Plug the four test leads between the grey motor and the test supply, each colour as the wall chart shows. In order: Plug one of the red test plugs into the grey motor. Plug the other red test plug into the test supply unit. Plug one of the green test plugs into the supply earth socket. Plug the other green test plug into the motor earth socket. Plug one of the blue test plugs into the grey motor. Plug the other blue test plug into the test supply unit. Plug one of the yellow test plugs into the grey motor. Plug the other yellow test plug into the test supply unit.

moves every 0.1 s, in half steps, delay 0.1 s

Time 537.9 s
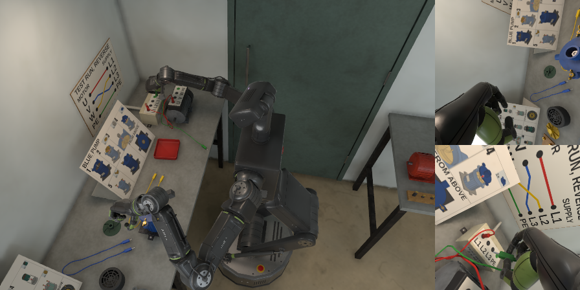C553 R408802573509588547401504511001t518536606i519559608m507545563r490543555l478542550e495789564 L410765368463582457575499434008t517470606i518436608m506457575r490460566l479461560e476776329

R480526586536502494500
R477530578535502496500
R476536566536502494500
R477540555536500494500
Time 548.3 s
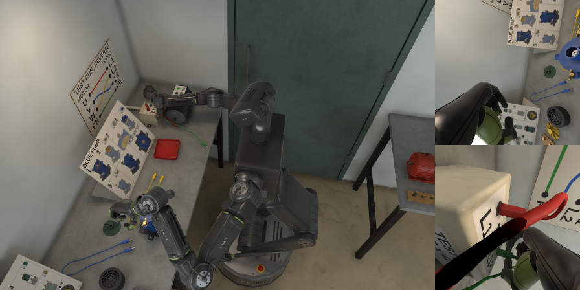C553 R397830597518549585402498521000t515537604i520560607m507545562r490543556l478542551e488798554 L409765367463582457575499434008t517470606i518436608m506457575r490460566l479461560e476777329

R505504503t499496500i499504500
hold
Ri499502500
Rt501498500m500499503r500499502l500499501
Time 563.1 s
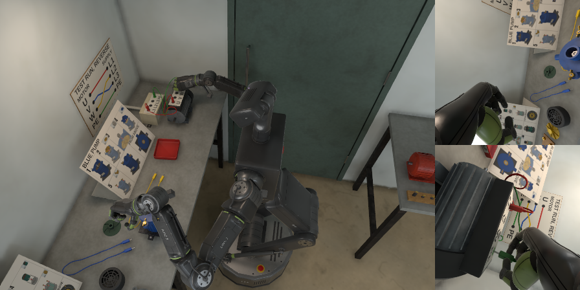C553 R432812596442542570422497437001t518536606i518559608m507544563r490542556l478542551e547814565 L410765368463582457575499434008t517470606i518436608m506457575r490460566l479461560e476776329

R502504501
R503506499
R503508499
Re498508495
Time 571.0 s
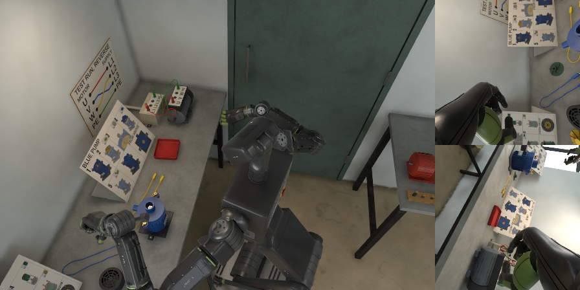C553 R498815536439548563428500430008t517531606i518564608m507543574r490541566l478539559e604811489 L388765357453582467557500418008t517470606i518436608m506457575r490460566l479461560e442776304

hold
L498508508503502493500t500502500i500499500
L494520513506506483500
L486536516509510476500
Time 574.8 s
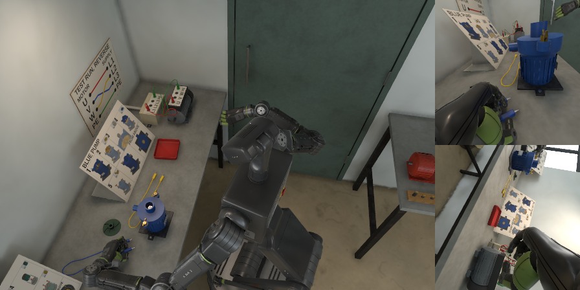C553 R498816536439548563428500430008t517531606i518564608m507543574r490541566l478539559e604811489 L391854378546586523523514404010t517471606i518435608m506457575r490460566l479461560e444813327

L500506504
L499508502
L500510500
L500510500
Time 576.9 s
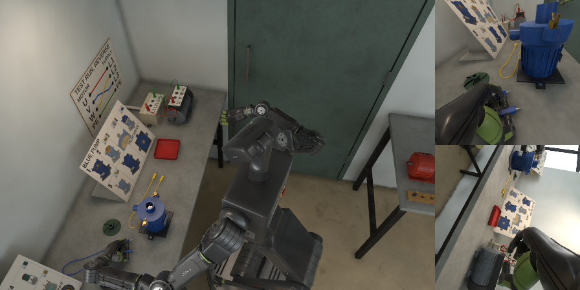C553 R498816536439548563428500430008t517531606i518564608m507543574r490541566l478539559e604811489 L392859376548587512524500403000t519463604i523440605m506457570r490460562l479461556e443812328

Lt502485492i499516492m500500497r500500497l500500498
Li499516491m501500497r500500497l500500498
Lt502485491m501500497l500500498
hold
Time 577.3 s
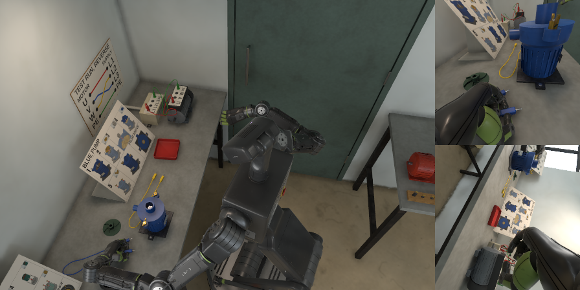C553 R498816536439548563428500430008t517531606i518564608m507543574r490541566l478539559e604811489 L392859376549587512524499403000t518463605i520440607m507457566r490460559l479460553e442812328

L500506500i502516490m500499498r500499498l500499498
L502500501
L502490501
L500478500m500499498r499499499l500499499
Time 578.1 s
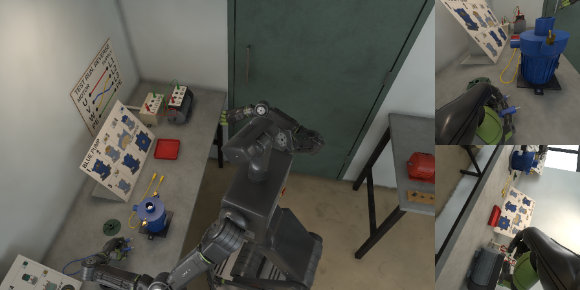C553 R498816536439548563428500430008t517531606i518564608m507543574r490541566l478539559e604811489 L392850376549587511524499403001t519464605i519441607m507455562r490458556l478458550e442810326

L502490501t500492497i501509496
hold
hold
hold
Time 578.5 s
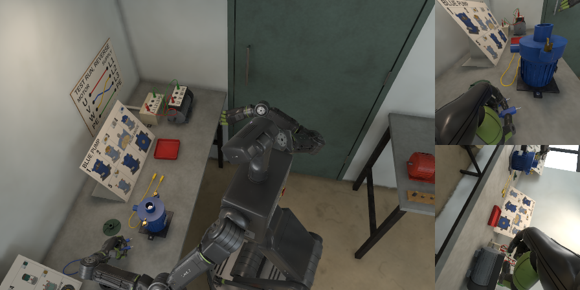C553 R498816536439548563428500430008t517531606i518564608m507543574r490541566l478539559e604811489 L392849376549586511524499403001t518464606i518441607m507455562r490457555l478458550e442810326

hold
hold
L499500502
hold
L500498500
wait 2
L501476498501500507500
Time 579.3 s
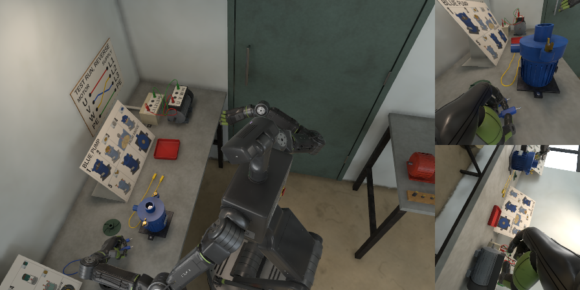C553 R498816536439548563428500430008t517531606i518564608m507543574r490541566l478539559e604811489 L392849376549586511524499403001t518464606i518441607m507455562r490457555l478458550e442810326

L501450498502500514500
L506424496503502521500
L513408495506502529500
L517398492507502532500
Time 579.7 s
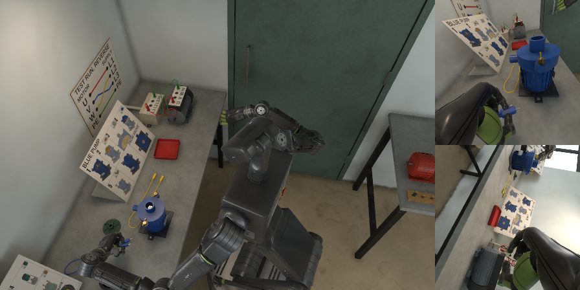C553 R498816536439548563428500430008t517531606i518564608m507543574r490541566l478539559e604811489 L392834376534593514523506403001t518464606i518441607m507455562r490457555l478458550e445807318

L520396490506504529500t500490495i502511493m500500501l500500501
L522396490504506528500t501488494i503513492
L522398490503506528500t501486492i503514490
L524398491502506525500t501484491i503516489
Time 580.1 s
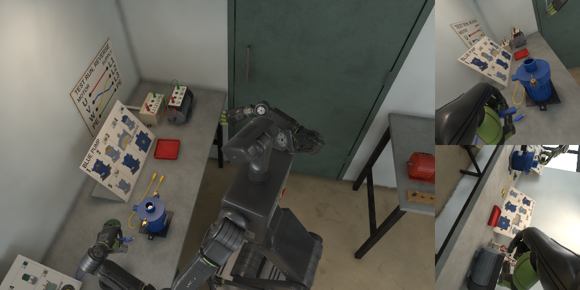C553 R498816536439548563428500430008t517531606i518564608m507543574r490541566l478539559e604811489 L396811374513598516517514402001t518464606i518441607m507455563r490457555l478458551e448801309

L527398490503508523500i503515490
L527400488501508522500t500489495i501512493m500500499l500500499
L527400488499508522500t501491495i501511493
L529400489496508522500t501493496i501509494
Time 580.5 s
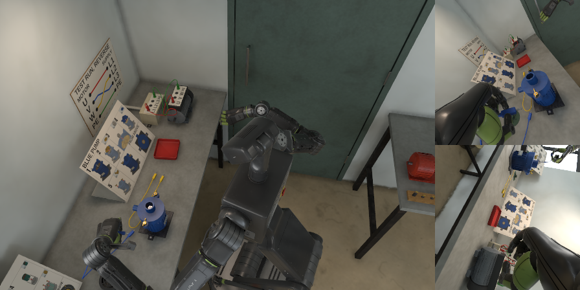C553 R498816536439548563428500430008t517531606i518564608m507543574r490541566l478539559e604811489 L401789371495599516509517402001t517464606i519441607m507455562r490457555l478458550e447793305

L530402492494508522500t501492496l501500500
L529402494492508523500m500500501
L532402493492510527500e485436495
L536404488497512530500e502438481
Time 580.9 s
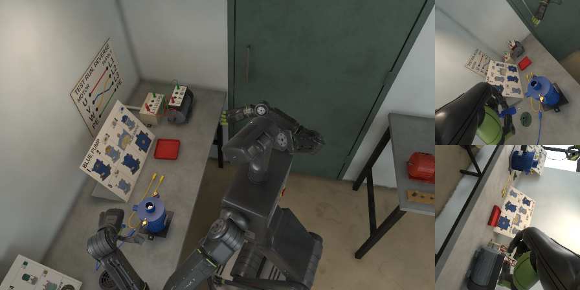C553 R498816536439548563428500430008t517531606i518564608m507543574r490541566l478539559e604811489 L407767369477597512499512401001t518465606i518442607m507455562r490457555l478458550e443781304

L541410482506516529500t501491496i502510494
L543416478511518529500t501489495i502512493e513466482
L541420479513516528500t501491496i502510494e520470476
L540420481515516529500i502509494e514474484
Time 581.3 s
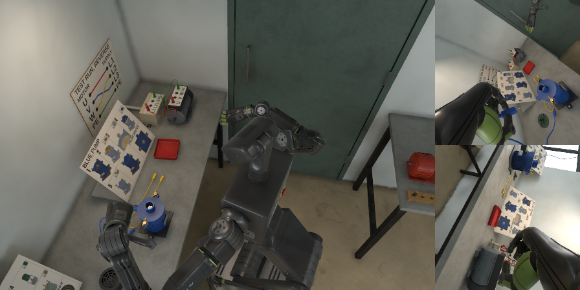C553 R498816536439548563428500430008t517531606i518564608m507543574r490541566l478539559e604811489 L415748365458588522484517403001t518465606i518442607m507455563r490457555l478458550e446772300

L539420483513518528500t501490495i503511493
L535422485513518528500t501491496i502510494
L534424489515516529500t500492496i500509494
L533424491515516529500
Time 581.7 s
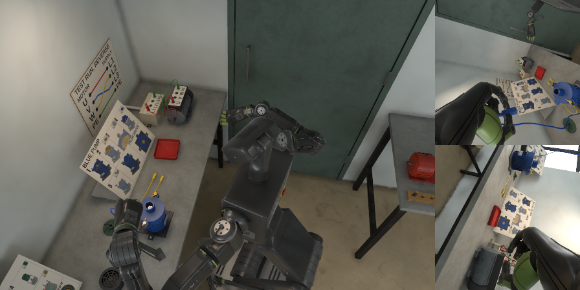C553 R498816536439548563428500430008t517531606i518564608m507543574r490541566l478539559e604811489 L423730362443574537468522408001t518465606i518442607m507455563r490457555l478458550e445767301

L532422493513516530500
L528422497513516530500
L526422501513516530500
L526420505510514531500
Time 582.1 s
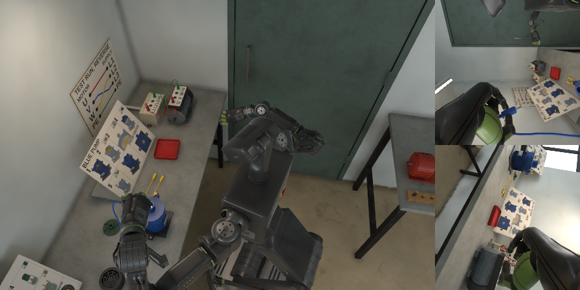C553 R498816536439548563428500430008t517531606i518564608m507543574r490541566l478539559e604811489 L429712361434555551451521415001t518465606i518442607m507455563r490457555l478458550e440760306

L525418507509514533500
L524416511511514534500t501490495i502509494
L524412515511512534500
L522410519509510533500
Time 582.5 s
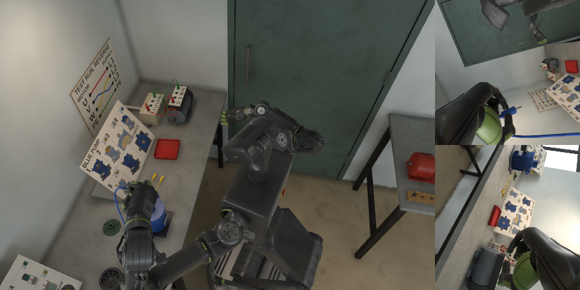C553 R498816536439548563428500430008t517531606i518564608m507543574r490541566l478539559e604811489 L435692364429533562439513422001t518465606i518442607m507455563r490457555l478458550e436747315

L523408522507510532500
L522406523505508531500
L522408523504504530500t501488494i503511493
L521418521503502526500t501486493i503513492
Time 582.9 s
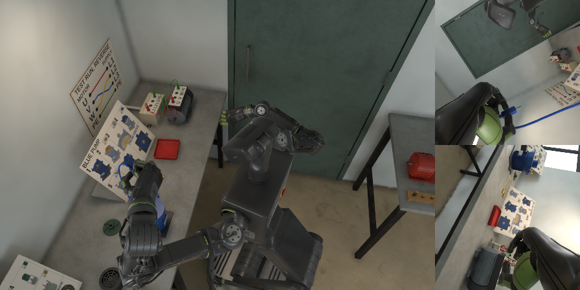C553 R498816536439548563428500430008t517531606i518564608m507543574r490541566l478539559e604811489 L440671369427514567433500426001t518464606i520442607m507455563r490457555l478458550e437731325

L518430517504500520500t501485492i501515490
L512446512504500515500t502483490i500516488
L507464508503500512500t503484491i503516489
L503482503t503486492i502514490
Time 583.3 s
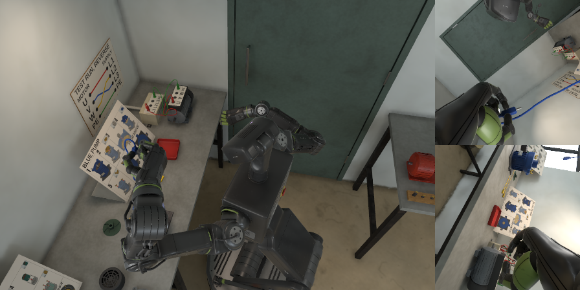C553 R498816536439548563428500430008t517531606i518564608m507543574r490541566l478539559e604811489 L443658372426503567433493426001t517464606i519442607m507455563r490457555l478458550e441721329

Lt502490495i501511493m500500499
Lt501492496i502509494
hold
L498498499
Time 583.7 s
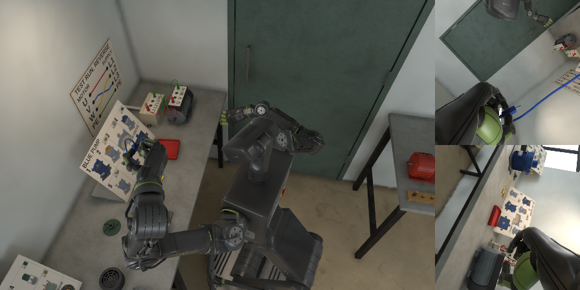C553 R498816536439548563428500430008t517531606i518564608m507543574r490541566l478539559e604811489 L444658372426503567433493426001t518465607i519442607m507455562r490457555l478458550e441721330

hold
hold
hold
hold
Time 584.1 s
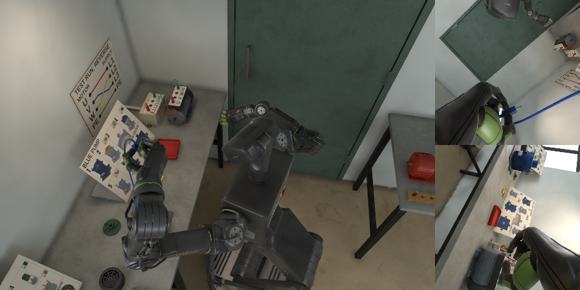C553 R498816536439548563428500430008t517531606i518564608m507543574r490541566l478539559e604811489 L444657372426502567433493426001t518465606i519442607m507455562r490457555l478458550e441721330

hold
hold
hold
hold
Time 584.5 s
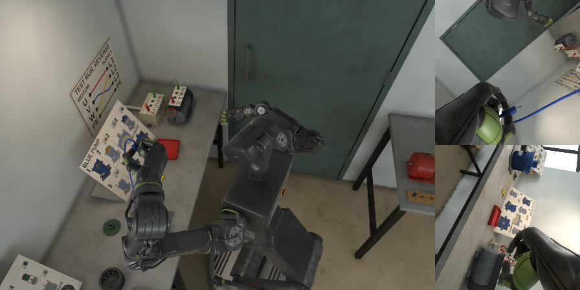C553 R498816536439548563428500430008t517531606i518564608m507543574r490541566l478539559e604811489 L444658372426502567433493426001t518465606i519442607m507455562r490457555l478458550e441721330

hold
hold
hold
hold
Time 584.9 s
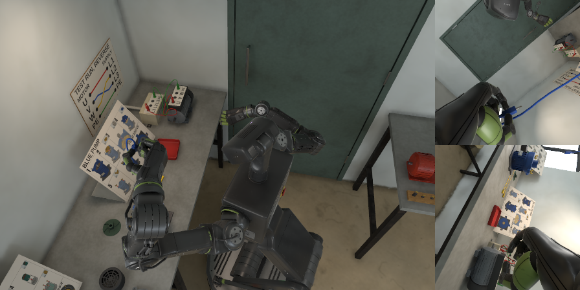C553 R498816536439548563428500430008t517531606i518564608m507543574r490541566l478539559e604811489 L444658372426502567433493426001t518465606i519442607m507455562r490457555l478458550e441721330

hold
hold
hold
hold
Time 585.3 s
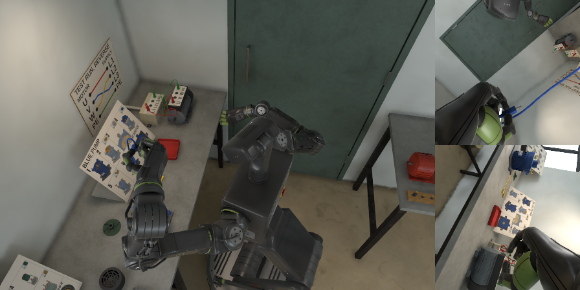C553 R498816536439548563428500430008t517531606i518564608m507543574r490541566l478539559e604811489 L444658372426502567433493426001t518465606i519442607m507455562r490457555l478458550e441721330

hold
hold
hold
hold
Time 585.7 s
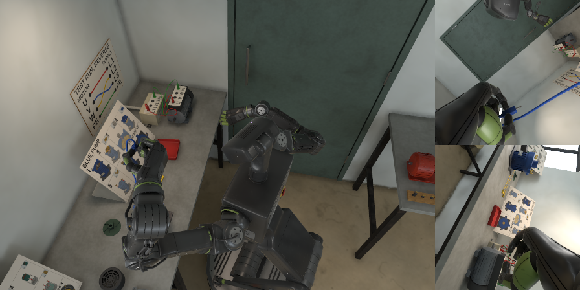C553 R498816536439548563428500430008t517531606i518564608m507543574r490541566l478539559e604811489 L444658372426502567433493426001t518465606i519442607m507455562r490457555l478458550e441721330

hold
hold
hold
hold
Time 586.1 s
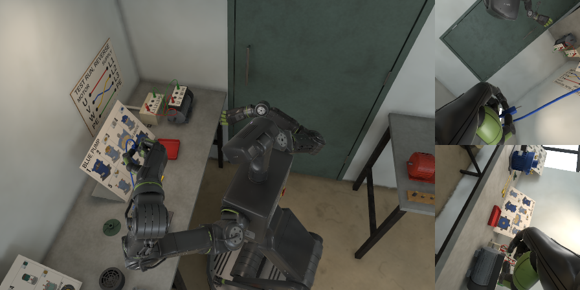C553 R498816536439548563428500430008t517531606i518564608m507543574r490541566l478539559e604811489 L444658372426502567433493426001t518465606i519442607m507455562r490457555l478458550e441721330

hold
hold
hold
hold
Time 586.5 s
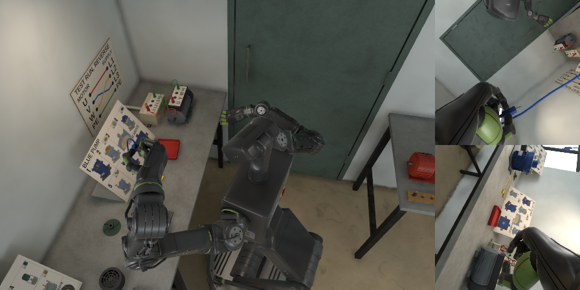C553 R498816536439548563428500430008t517531606i518564608m507543574r490541566l478539559e604811489 L444658372426502567433493426001t518465606i519442607m507455562r490457555l478458550e441721330

hold
hold
hold
hold
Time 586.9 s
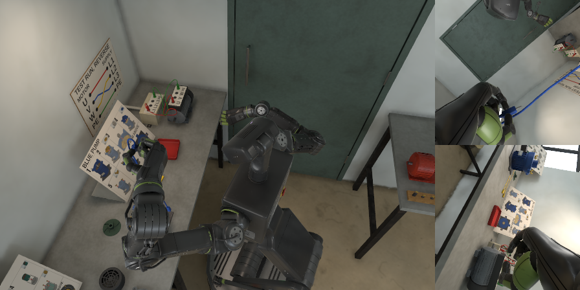C553 R498816536439548563428500430008t517531606i518564608m507543574r490541566l478539559e604811489 L444658372426502567433493426001t518465606i519442607m507455562r490457555l478458550e441721330

hold
hold
hold
hold
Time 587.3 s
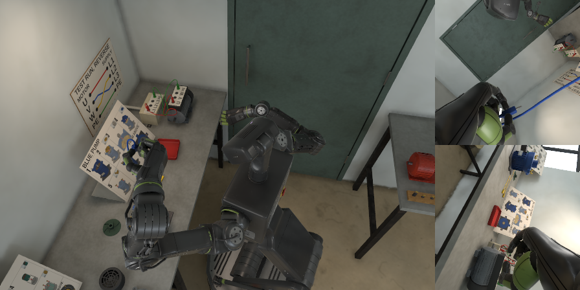C553 R498816536439548563428500430008t517531606i518564608m507543574r490541566l478539559e604811489 L444658372426502567433493426001t518465606i519442607m507455562r490457555l478458550e441721330

hold
hold
hold
hold
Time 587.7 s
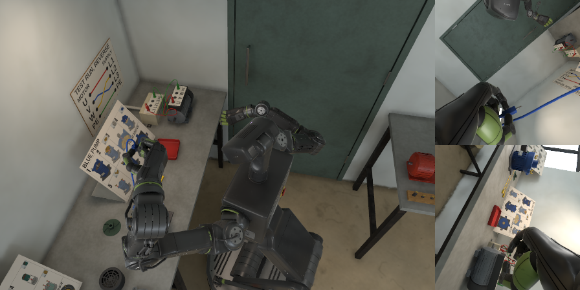C553 R498816536439548563428500430008t517531606i518564608m507543574r490541566l478539559e604811489 L444658372426502567433493426001t518465606i519442607m507455562r490457555l478458550e441721330

hold
hold
hold
hold
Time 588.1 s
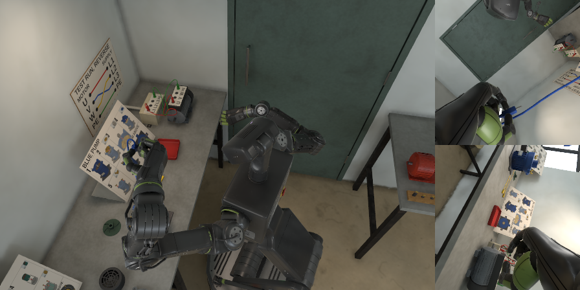C553 R498816536439548563428500430008t517531606i518564608m507543574r490541566l478539559e604811489 L444658372426502567433493426001t518465606i519442607m507455562r490457555l478458550e441721330

hold
hold
hold
hold
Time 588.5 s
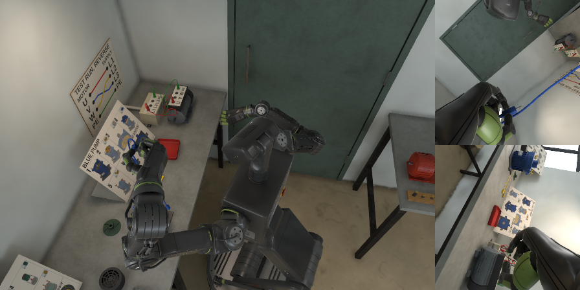C553 R498816536439548563428500430008t517531606i518564608m507543574r490541566l478539559e604811489 L444658372426502567433493426001t518465606i519442607m507455562r490457555l478458550e441721330

hold
hold
hold
hold
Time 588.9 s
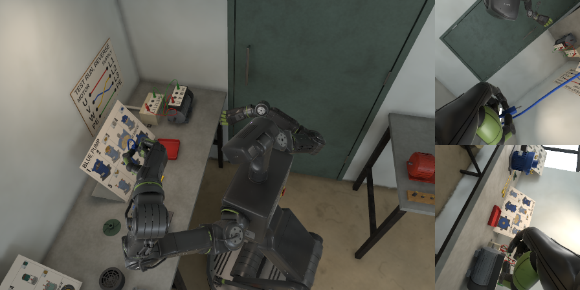C553 R498816536439548563428500430008t517531606i518564608m507543574r490541566l478539559e604811489 L444658372426502567433493426001t518465606i519442607m507455562r490457555l478458550e441721330

hold
hold
hold
hold
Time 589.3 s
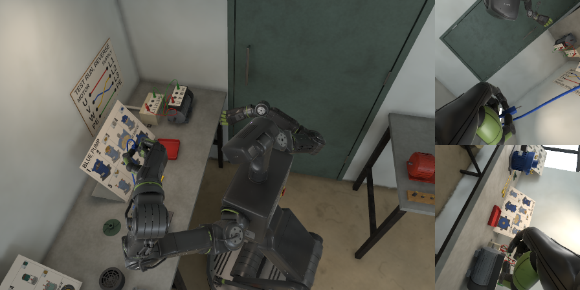C553 R498816536439548563428500430008t517531606i518564608m507543574r490541566l478539559e604811489 L444658372426502567433493426001t518465606i519442607m507455562r490457555l478458550e441721330

B500500499
B502498494
B504494486
B506490476
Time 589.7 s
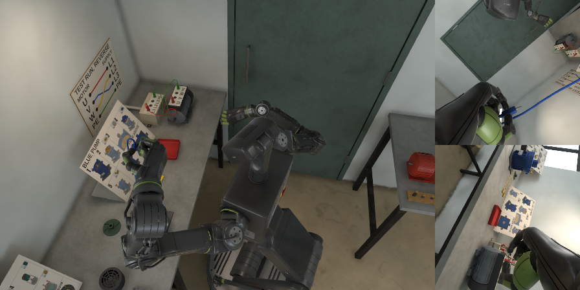C553 R500815537440548564427500432008t517531606i518564608m507543574r490541566l478539559e606811489 L443658374427502569431493428001t518465606i519442607m507455562r490457555l478458550e439721333

B508486467
B511483459
B512480452
B514477444
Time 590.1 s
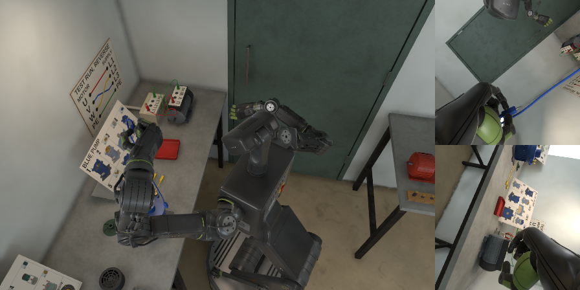C553 R516815549448548571419500441008t517531606i518564608m507543574r490541566l478539559e615811488 L439658395436502577423493437001t518465606i519442607m507455562r490457555l478458550e431721353

B515474438
B516472433
B517470428
B518469425
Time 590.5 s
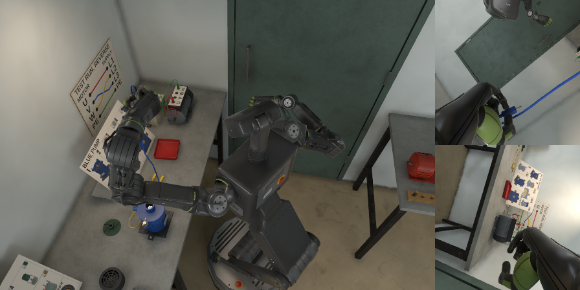C553 R546815564464548580409500459008t517531606i518564608m507543574r490541566l478539559e630811483 L439658428453502588412493454001t518465606i519442607m507455562r490457555l478458550e422721389

B519468422
B519467420
B519466420
B519467421
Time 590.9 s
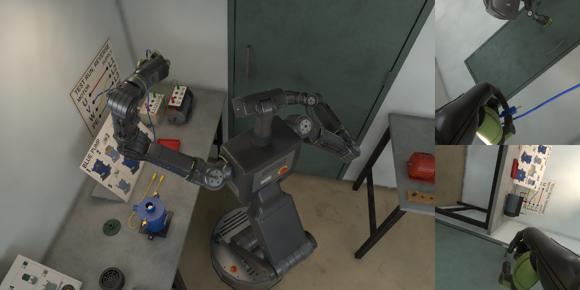C553 R584816573484548586402500482008t517531606i518564608m507543574r490541566l478539559e646811474 L447658467476503597403493476001t518465606i519442607m507455562r490457555l478458550e422721433

B519468422
B518469425
B517470429
B516472433
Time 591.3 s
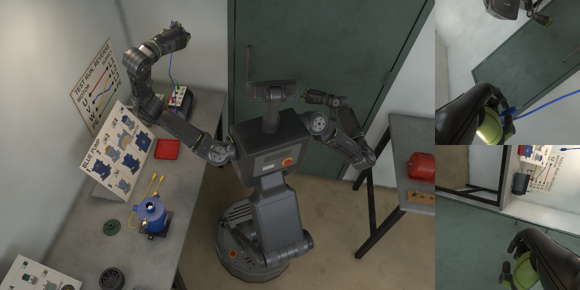C553 R621816573505548588400500505008t517531606i518564608m507543574r490541566l478539559e659811462 L464658502499503600400493499001t518465606i519442607m507455562r490457555l478458550e431721474

B515475439
B513477445
B512480453
B510484461
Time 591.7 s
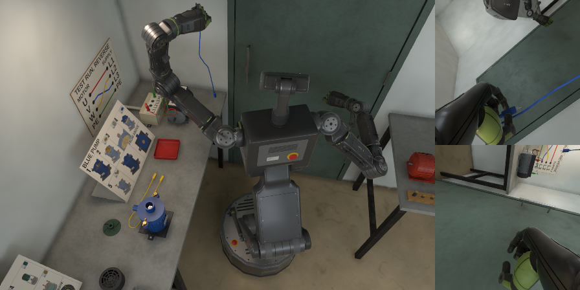C553 R649816567520548586403500522008t517531606i518564608m507543574r490541566l478539559e667811451 L482658524516503599402493516001t518465606i519442607m507455562r490457555l478458550e445721502

B508488468
B506491477
B504494486
hold
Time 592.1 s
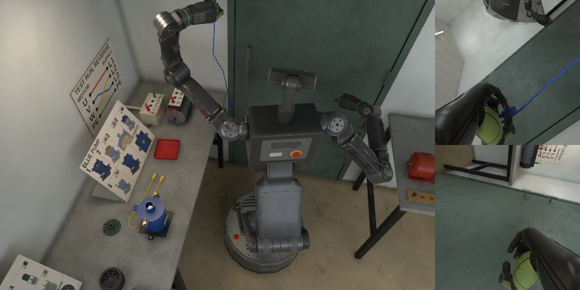C553 R660816563526548584405500530008t517531606i518564608m507543574r490541566l478539559e670811446 L491658532524503597403493524001t518465606i519442607m507455562r490457555l478458550e452721513

hold
hold
hold
hold
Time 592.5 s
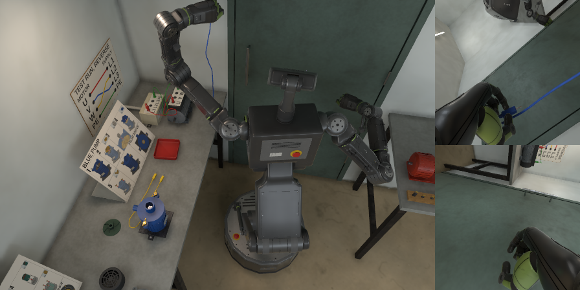C553 R660815562526548584405500530008t517531606i518564608m507543574r490541566l478539559e670811446 L490658532524502597403493524001t518465606i519442607m507455562r490457555l478458550e452721513

hold
hold
hold
hold
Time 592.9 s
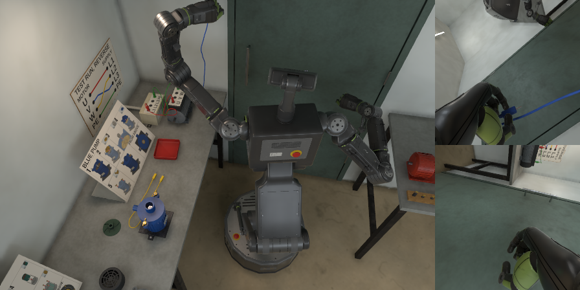C553 R660816562526548584405500530008t517531606i518564608m507543574r490541566l478539559e670811446 L491658532524502597403493524001t518465606i519442607m507455562r490457555l478458550e452721513

hold
hold
hold
hold
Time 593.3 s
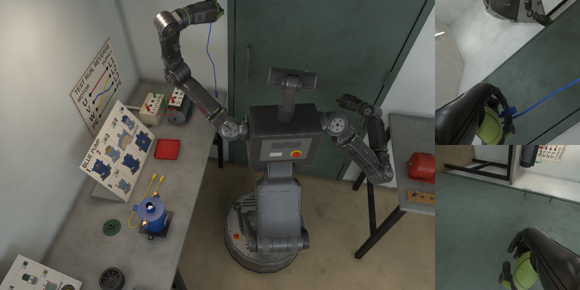C553 R660816562526548584405500530008t517531606i518564608m507543574r490541566l478539559e670811446 L490658532524502597403493524001t518465606i519442607m507455562r490457555l478458550e452721513

hold
hold
hold
hold
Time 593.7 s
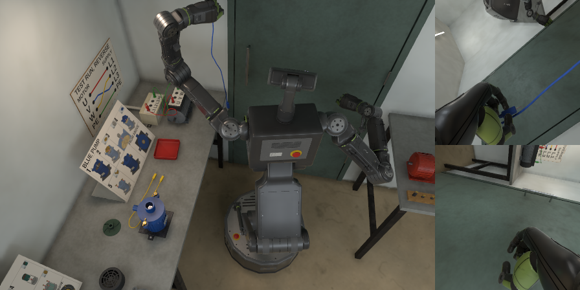C553 R660816562526548584405500530008t517531606i518564608m507543574r490541566l478539559e670811446 L490658532524502597403493524001t518465606i519442607m507455562r490457555l478458550e452721513

hold
hold
hold
Lt502492496m500500501
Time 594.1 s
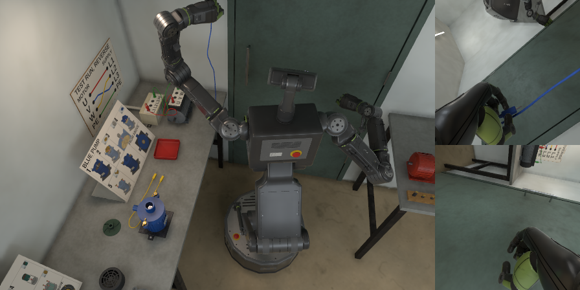C553 R660816562526548584405500530008t517531606i518564608m507543574r490541566l478539559e670811446 L490658532524502597403493524001t518465606i519442607m507455562r490457555l478458550e452721513

hold
hold
hold
hold
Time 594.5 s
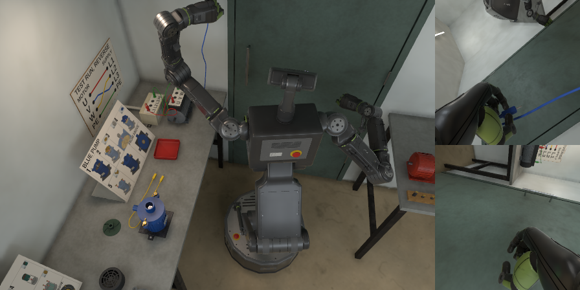C553 R660816562526548584405500530008t517531606i518564608m507543574r490541566l478539559e670811446 L490658532524502597403493524001t519465606i519442607m507455563r490457555l478458550e452721513

hold
hold
hold
hold
